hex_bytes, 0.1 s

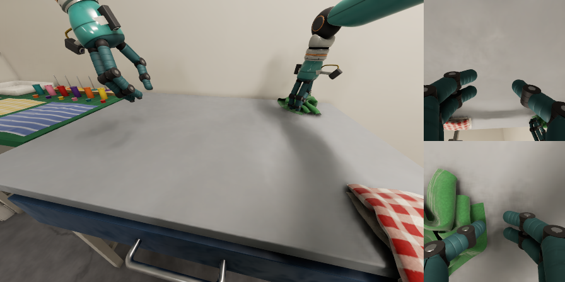R 320 187 511, 0 100 1, -76 0 -65, 21, tips 0 -20 145, 12 19 146, -12 19 146. L -165 82 335, 39 92 2, 16 -9 98, 43, tips 0 31 145, 12 -29 146, -12 -30 147. Base. Head -14 34. Camera 984, 0 56 83, 100 0 0

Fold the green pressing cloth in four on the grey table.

8017FD81E800800800E2F8007A282780084981A80084581A800800800800800800A81800800800800800800800800800800800800800800
